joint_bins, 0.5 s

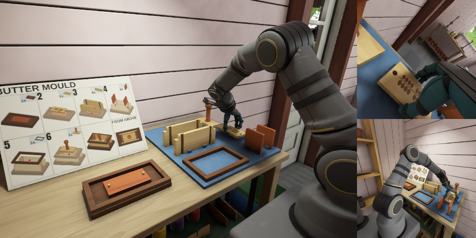R joints -15 31 -29 97 -28 51 97, 493 -170 42, 0 0 -100, 0 -100 0, 56, tips 13 5 104, 18 74 105, 4 74 106. Torso joints 587. Base. Camera -24 450 382, 78 -52 -35, -56 -83 0

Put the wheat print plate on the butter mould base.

91 68 137 150 104 151 111 131 128 128 128 128 128 128 128 128 128 128 128 128 128
